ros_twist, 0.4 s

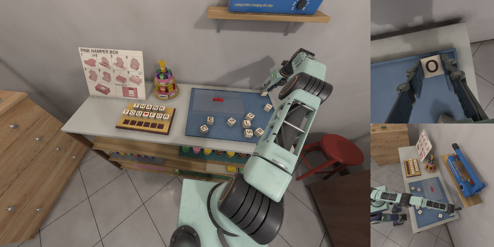R 740 -318 881, 34 2 -94, 7 -100 0, 33. Base. Camera -7 144 1431, 59 7 -81, 12 -99 0

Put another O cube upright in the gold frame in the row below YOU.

twist: {linear: {x: -0.048, y: 0.110, z: 0.130}, angular: {x: 0.00, y: 0.00, z: 0.00}}
gripper: {position: 0.028}
cmd_vel: {linear: {x: 0.000, y: 0.000}, angular: {z: 0.000}}
